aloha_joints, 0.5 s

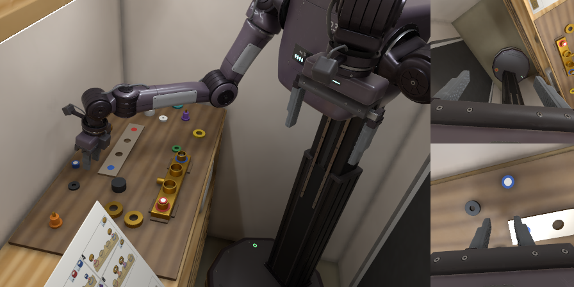R joints 20 8 6 73 -3 -86 45, 577 -338 70, 13 -10 -99, -77 -64 -3, 38. L joints 166 48 -132 126 -83 48 164, 354 230 481, 0 0 -100, 19 -98 0, 110. Torso joints 885. Base. Camera 786 507 809, -49 -62 -61, -83 54 11
[2.898, 0.830, -2.301, 2.197, -1.447, 0.842, 2.862, 1.00, 0.345, 0.133, 0.113, 1.282, -0.055, -1.495, 0.787, 0.35, 0.885, 0.000, 0.000, 0.000]

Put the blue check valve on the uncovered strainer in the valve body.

[2.902, 0.833, -2.301, 2.200, -1.449, 0.844, 2.862, 1.00, 0.507, 0.211, 0.157, 0.995, -0.116, -1.390, 0.682, 0.35, 0.885, 0.000, 0.000, 0.000]
